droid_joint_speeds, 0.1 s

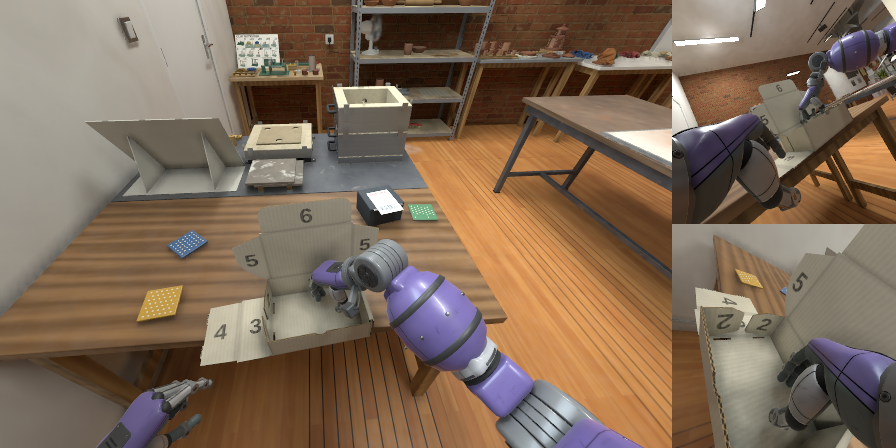R joints 51 17 -37 98 34 -70 -8, 501 -15 781, 0 0 -100, 69 73 0, 38, tips 14 20 124, 23 74 126, 6 74 125, -10 40 66. L joints 62 77 -113 111 75 54 -18, 321 222 776, 50 -46 -74, -67 33 -66, 30, tips 15 -16 124, 15 -77 125, 6 -44 74, -10 -41 66. Torso joints 423. Base. Head -4 42. Camera 173 -7 1312, 74 -6 -67, -8 -100 0

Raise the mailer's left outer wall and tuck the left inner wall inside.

[-0.08, -0.03, -0.04, -0.21, -0.03, 0.24, -0.10, 0.60, 0.000, 0.000, 0.000, 0.000, 0.000, 0.000, 0.000, 0.000, 0.000, 0.000, 0.000, 0.000, 0.00, 0.00, 0.00, 0.00, 0.01, 0.00, -0.01, 0.69, 0.000, 0.000, 0.000, 0.000, 0.000, 0.000, 0.000, 0.000, 0.000, 0.000, 0.000, 0.000, 0.000, 0.000, 0.000, 0.00, 0.00, 0.00]
